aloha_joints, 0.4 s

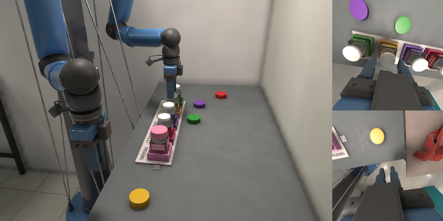R joints 28 -14 121 0 -107 -49, 309 -338 142, 0 0 -100, 36 -93 0, 17. L joints -11 -33 129 0 -96 32, 228 188 117, 0 0 -100, 36 -93 0, 60. Torso joints 804. Base. Camera 725 -688 541, -46 76 -45, 86 50 -2
[-0.184, -0.583, 2.254, -0.001, -1.675, 0.554, 0.64, 0.495, -0.252, 2.119, 0.005, -1.868, -0.856, 0.18, 0.804, 0.000, 0.000, 0.000]

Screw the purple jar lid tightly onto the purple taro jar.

[-0.183, -0.580, 2.328, -0.001, -1.751, 0.553, 0.64, 0.494, -0.251, 2.118, 0.005, -1.868, -0.856, 0.18, 0.804, 0.000, 0.000, 0.000]
